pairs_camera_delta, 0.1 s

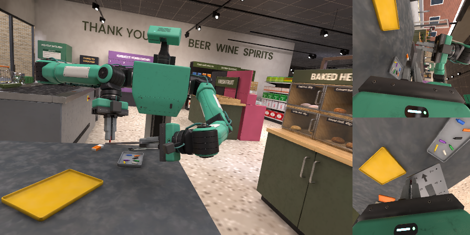R -221 63 679, 2 99 -14, 70 8 71, 5. L -104 82 658, -89 8 45, -2 -99 13, 6. Camera 343, 11 -98 -18

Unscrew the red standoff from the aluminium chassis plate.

R: position x=-1 y=+0 z=+0 rotation rx=+0.0 ry=+1.3 rz=-0.1 grip=+15 | L: position x=+1 y=-1 z=+0 rotation rx=+0.0 ry=+0.0 rz=+0.3 grip=-6
